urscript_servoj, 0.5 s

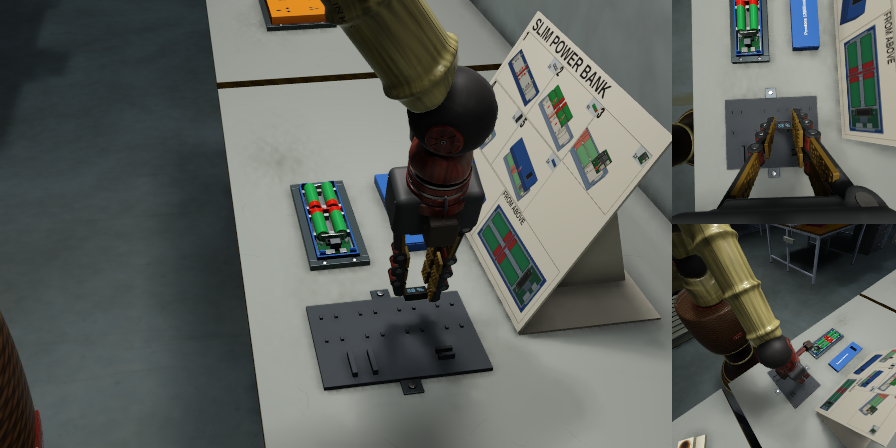R joints 5 31 23 90 33 39 66, 643 46 74, 5 33 -94, 99 -11 1, 26. Torso joints 249. Camera 328 -716 683, 23 81 -55, 96 -27 0
servoj([0.0792, 0.5413, 0.4014, 1.5758, 0.5700, 0.6768, 1.1447])
rq_move(205)
set_torso([0.249])

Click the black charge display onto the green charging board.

servoj([-0.1609, 0.4844, 0.4346, 1.6477, 0.6680, 0.5655, 1.2745])
rq_move(216)
